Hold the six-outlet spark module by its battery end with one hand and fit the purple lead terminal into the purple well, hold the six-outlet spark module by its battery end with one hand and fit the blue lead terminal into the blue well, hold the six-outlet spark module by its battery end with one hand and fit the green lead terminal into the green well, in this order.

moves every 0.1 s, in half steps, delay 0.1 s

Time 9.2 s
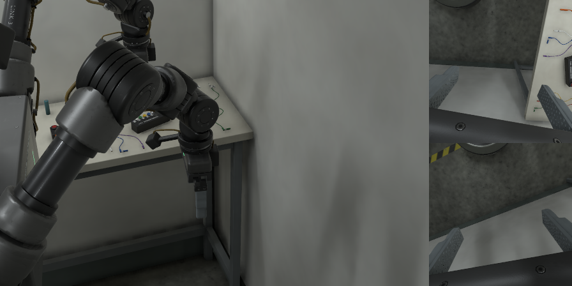C534 R488731544500600500484500599110e461631489 L450722644500600500484500599110e390636653

hold
R500504500 L500504500
R500514500e500514500 L500514500e500514500
R500530500e499530498 L500530500e500530500
R500544500e500544500 L500544500e500544500
R500554500e504548502 L500554500e503550503
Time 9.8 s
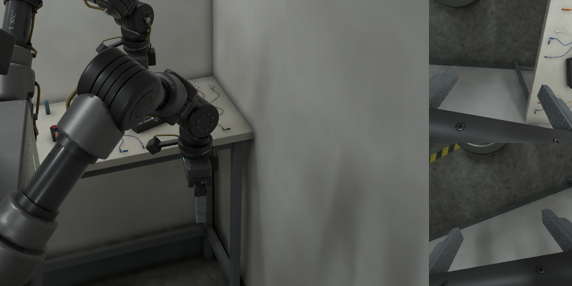C534 R488735544500600500484500599110e461634489 L450726644500600500484500599110e390639653

R500554500e504548502 L500552500e503548503
R499548498e501546502 L499548498e501546502
R499540498e499542498 L499542498e500544500
R499540498e499542498 L499540498e499544498
R502542499e500544500 L500542500e500544500
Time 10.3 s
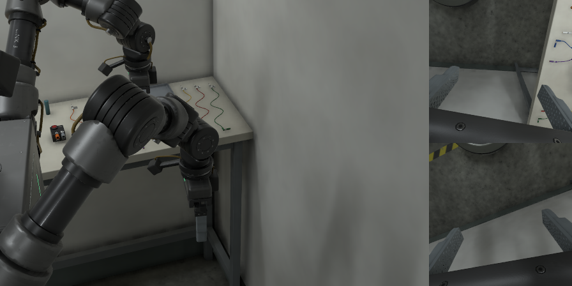C534 R488748544500600500484500599110e462646490 L450739644500600500484500599110e390651654

R502546499e500544500 L500544500e500544500
R500544500e500544500 L500544500e500544500
R500544500e500544500 L500542500e500544500
R500538500e499542498 L499538498e499542498
R499530498e495538497 L500530497e498538494
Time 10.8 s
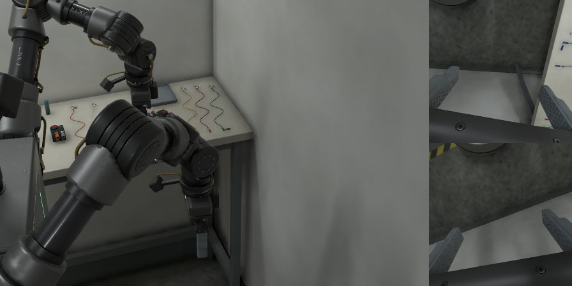C534 R488759544500600500484500599110e462657490 L450750644500600500484500599110e390662654

R500516500e495524497 L502516499e498522494
L500504500
hold
hold
hold
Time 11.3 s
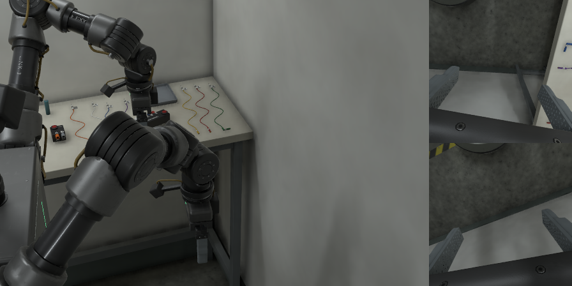C534 R488762544500600500484500599110e461662489 L450753644500600500484500599110e389667653

hold
L496508527500496500460
R499500498 L491514555500490500460
L487522587499484498460
L484528611499480498469
L482532623500476500500
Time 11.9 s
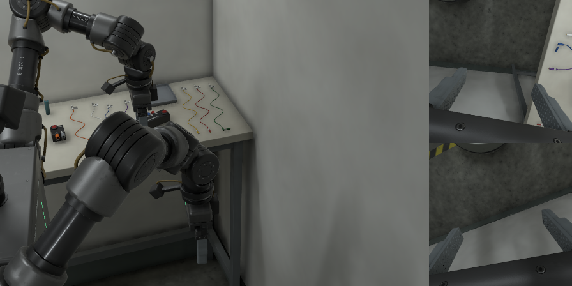C534 R488762544500600500484500599110e461662489 L449755654500600500478501597083e387671656

L480532627500474500500
L480532627500474500500
L480532627500476500500
L481532629502476499500
L481534626502476499500
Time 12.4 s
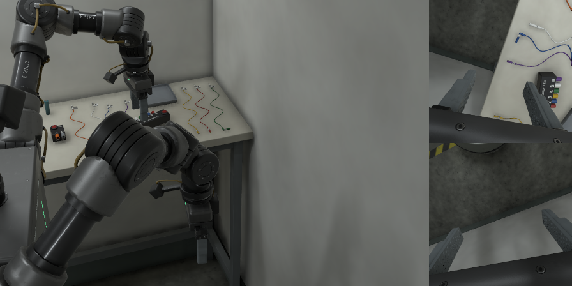C534 R488762544500600500484500599110e461662489 L444763686501600498457503590066e388680663

L482538623500476500500
L484542611500478500500
L489552580503482500500
L495558546503486500500
L499554517
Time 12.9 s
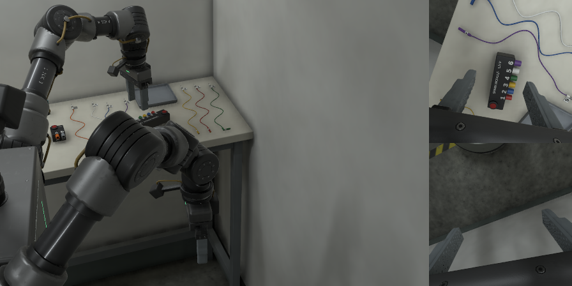C534 R488762544500600500484500599110e461662489 L440774714502600497441503581066e399691667

L501542504
L502522499
hold
hold
hold
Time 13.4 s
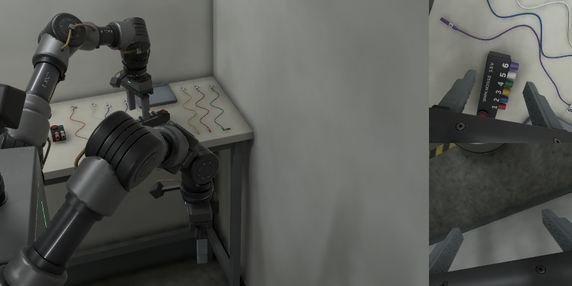C534 R488762544500600500484500599110e461662489 L440783716502600498438503579066e400696669

hold
L502518499
L502534499501498502500
L500544500
L502540499504500502500
L499532498
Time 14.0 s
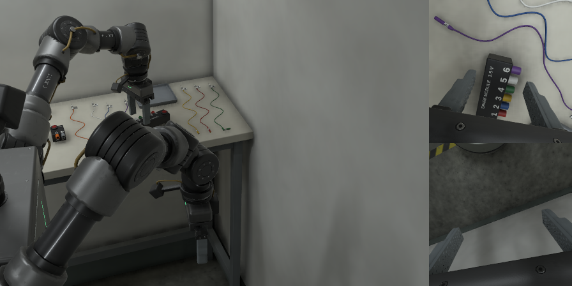C534 R488762544500600500484500599110e461662489 L440788716501600498438502578066e400699670

L500522497
L502512499
hold
hold
L499498498500500500460
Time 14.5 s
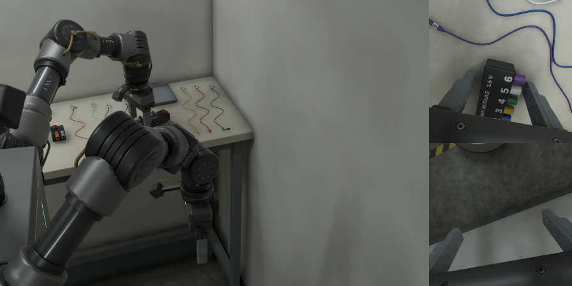C534 R488762544500600500484500599110e461662489 L441794716500600500438500578066e400702671

L499498498500500500460
L500498500500500500460
L500500500500500500460
L500500500500500500490
L500500500500500500490
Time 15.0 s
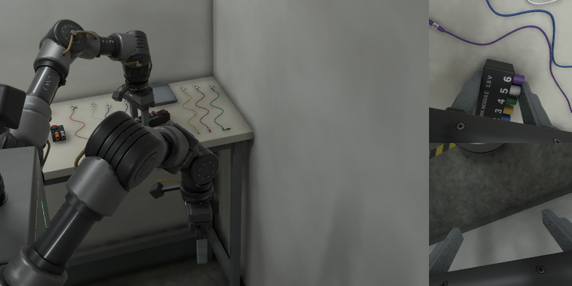C534 R488762544500600500484500599110e461662489 L441794716501600500438500578048e400702671

L500500500500500500490
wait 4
R481496524514518501460 L500476500
R462492548531538502460 L499448498500506500500
R447486564543554508460 L502416493500526500500
R444484566550560513500 L501400483501550502500
R442482571554562520460 L506402458501566502500e487420464
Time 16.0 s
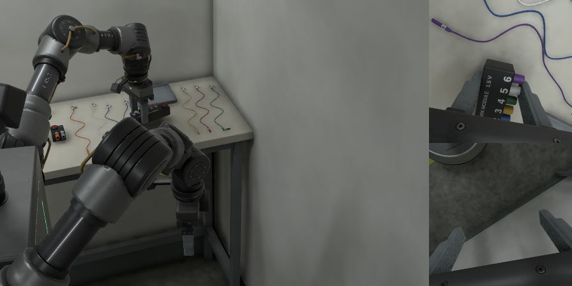C534 R482761552500599517506483598096e465663483 L440785716500600499444501583048e399697670

R439482573556562526467 L508418430500574500500e473418462
R439480573553560531500 L510442407500576500500
R437478574554556536500e538538489 L511458396500578500500
R440478572553552541500e537544500 L511470393498578501500
R440478572555548546500e539554512 L514472391498578501500
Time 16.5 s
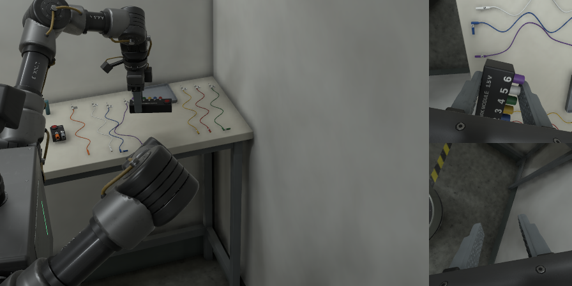C534 R467756571500580559560452564049e476670475 L442766698500600501504499600048e393678661

R442478571554542551500e542568522 L514472391498576501500
R442478571554538554500 L516470389499576498500
R446478572555534558500 L515470388497578500500
R449480575553528560500 L515472388497580500500e490476479
R466488574547520555500 L515472388498578501500e492492494
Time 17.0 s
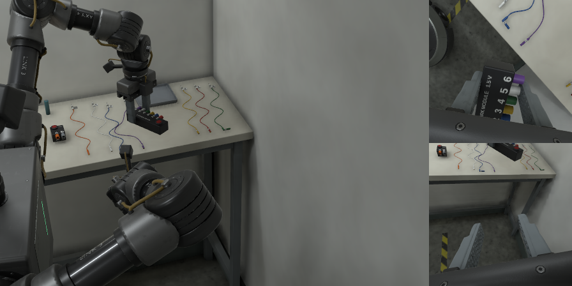C534 R451750591500540592596474511049e488696484 L446758667500600501571500570048e387666651

R482496571539514546500 L514472391499576498500e496494495
R491502560526508528500 L514474393497574500500e505494493
R498504544512504511500 L514474402497568500500e512492492
R499502524 L510478416498556501500e515492490
L508482435500542500500e513494494
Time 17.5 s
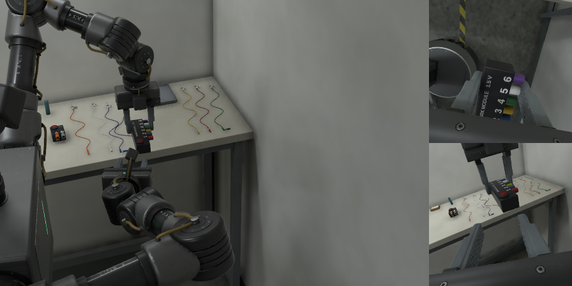C534 R448749605501518598600500499049e492716491 L449752643500600501598500519048e388664650

L504492462497522500500
L503496485497508500500
R500502500
hold
L502500499
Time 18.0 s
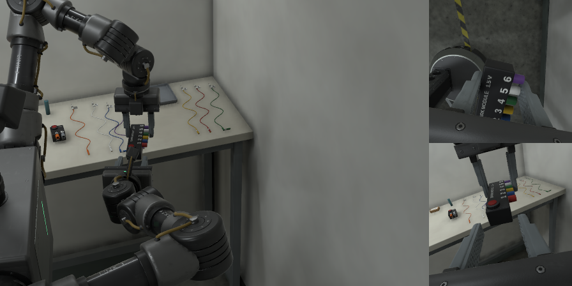C534 R448749607501518598600500499049e491717492 L450750635500600500600500499048e390663649

R499500508
R499502524501500502500
R500504540
R499506545
R499506543
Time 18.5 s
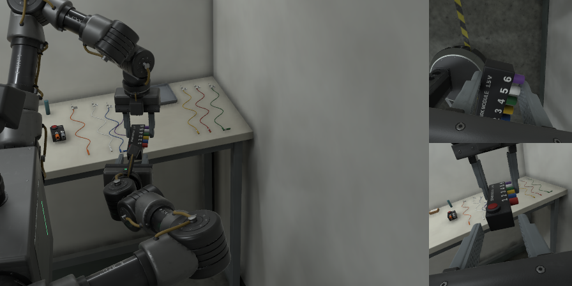C534 R448750612501517598600500499049e489719497 L450750635500600500600500499048e390663649

R498508538
R500506534e487504524
R499504527e487500522
R499502517
hold
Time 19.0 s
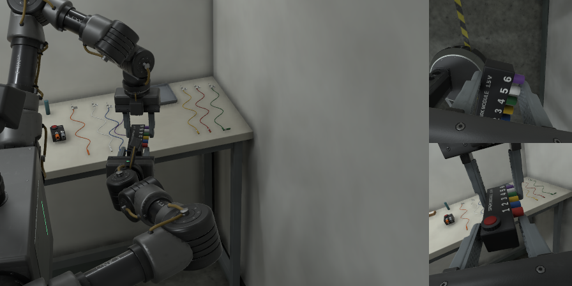C534 R448751621501517598600500499049e486720503 L450750635500600500600500499048e390663649

R501500502
hold
R500500500502500499460
R500498500502500499460
R499498498500500500460
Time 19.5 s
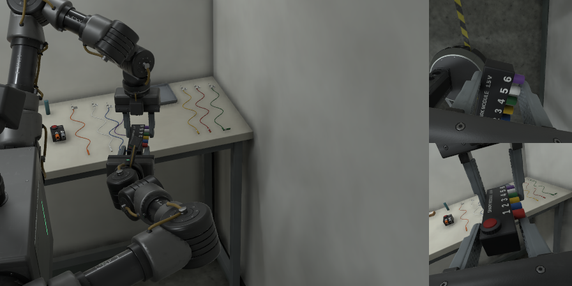C534 R448752622501517599600500499049e486721503 L450750635500600500600500499048e390663649

hold
R499500498500498500464
hold
hold
R497500500500500500500
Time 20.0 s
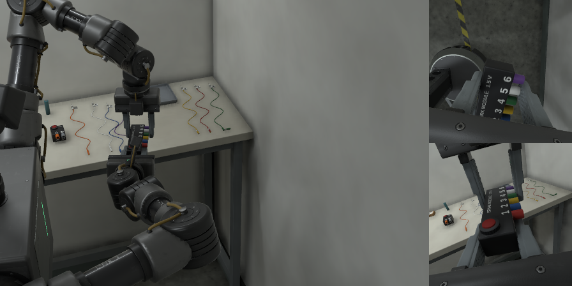C534 R448752622501517599600500499036e486721503 L450750635500600500600500499048e390664649

hold
hold
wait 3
L502498499500500500514
hold
hold
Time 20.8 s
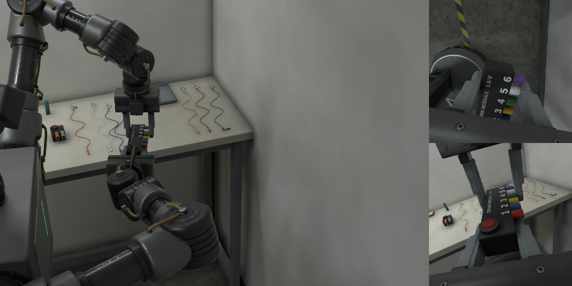C534 R448752622501517599600500499036e486721503 L450750635499600500600501499048e390663649

hold
hold
hold
L499486498500502500500e495502504
L499460498500506500500e490498501
L500432506502524499460e481486487
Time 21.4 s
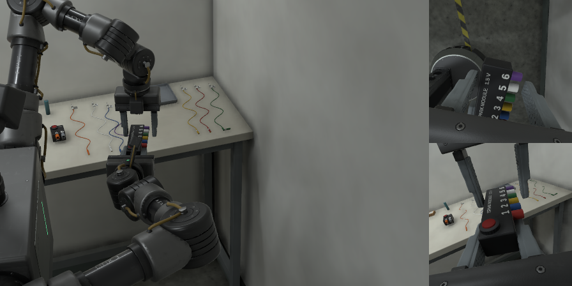C534 R448752622501517599600500499036e486721503 L450748635499600500600500498062e390663649

L497414515502550499460
L496420538502572499460
L493444566500580497464
R505500496500492500500 L491472589500584497500
R512500490497480500500 L489492598503584497500
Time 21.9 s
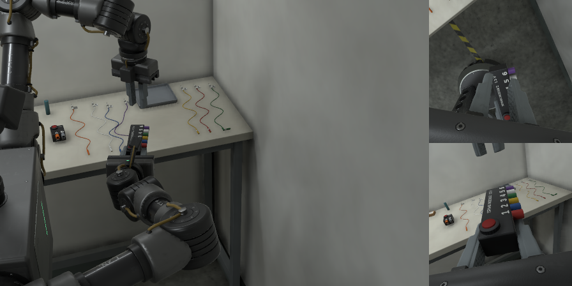C534 R448752621500517599600500500036e486721503 L449731644502600500586498449020e384658644

R519500482497470500500 L491510600506584500500
R518498474498466501500 L491524594505582503500
R518500474500466500500 L490542587507582505500
R517500477500466500500 L490562577505582506500
R517500480500466500500 L490578566504582505500
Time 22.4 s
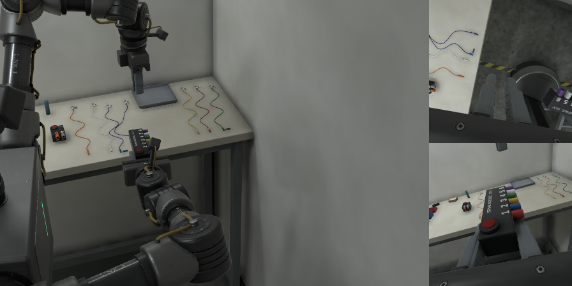C534 R452752616474519595597500526036e491721495 L447736668501600501529501404014e385659645

R516500479500466500500 L493586556504582505500e512544545
R519500476500466500500 L493592551503584503500e509552550
R519500476500466500500 L496592548503584503500e512546542
R519498476500466500500 L496592548503584503500
R518498474500466500500 L495590546503582503500
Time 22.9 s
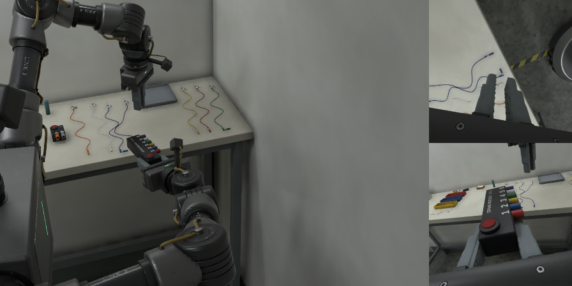C534 R457752610445519581583500556036e493723490 L445761683499600504451503413014e390671656

R516500473501466502500 L494590542500584503500
R516500476501466502500 L496590538500582503500
R518500474501466502500 L496588529503574503500e530532519
R520498475501468502500 L497580518503560503500e526528515
R516498479501474502500 L498564507501542502500
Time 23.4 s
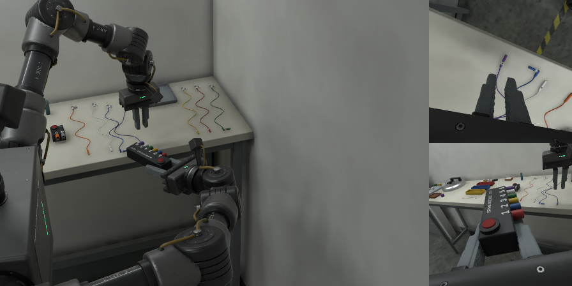C534 R462752604423518561562500578036e491727494 L444783692498600505407500462014e398680661

L498548501500520500500
R499498496 L500530500
L502514499
L500502497500500500500
hold
